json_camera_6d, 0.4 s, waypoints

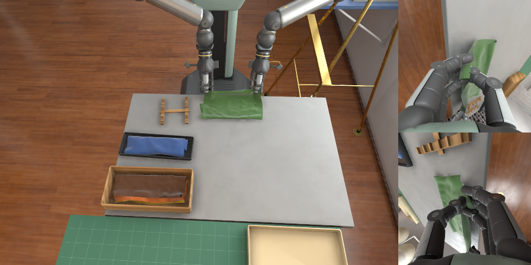R 34 -198 1360, 5 90 43, 6 -43 90, 0, tips 0 -5 145, 23 3 144, 0 11 148, -23 0 145. L 261 -195 1352, -9 90 44, -7 43 -90, 0, tips 0 4 144, 23 6 143, 0 -10 150, -23 5 143. Base. Camera 1870, -4 -54 -84
{"right": {"position": [0.034, -0.198, 1.360], "rotation": [-0.997, 0.018, 0.074, 0.059, -0.432, 0.900], "gripper": 0.000, "thumb": [0.000, -0.005, 0.145], "index": [0.023, 0.003, 0.144], "middle": [0.000, 0.011, 0.148], "ring": [-0.023, 0.000, 0.145]}, "left": {"position": [0.261, -0.195, 1.352], "rotation": [0.993, 0.115, -0.022, -0.070, 0.430, -0.900], "gripper": 0.000, "thumb": [0.000, 0.004, 0.144], "index": [0.023, 0.006, 0.143], "middle": [0.000, -0.010, 0.150], "ring": [-0.023, 0.005, 0.143]}, "base": [0.000, 0.000, 0.000]}

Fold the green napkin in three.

{"right": {"position": [0.033, -0.185, 1.339], "rotation": [-0.996, 0.022, 0.087, 0.061, -0.546, 0.836], "gripper": 0.000, "thumb": [0.000, 0.011, 0.136], "index": [0.023, 0.001, 0.143], "middle": [0.000, -0.002, 0.143], "ring": [-0.023, -0.004, 0.143]}, "left": {"position": [0.260, -0.183, 1.333], "rotation": [0.990, 0.138, 0.008, -0.068, 0.539, -0.840], "gripper": 0.000, "thumb": [0.000, -0.011, 0.136], "index": [0.023, 0.006, 0.143], "middle": [0.000, 0.009, 0.142], "ring": [-0.023, 0.006, 0.143]}, "base": [0.000, 0.000, 0.000]}
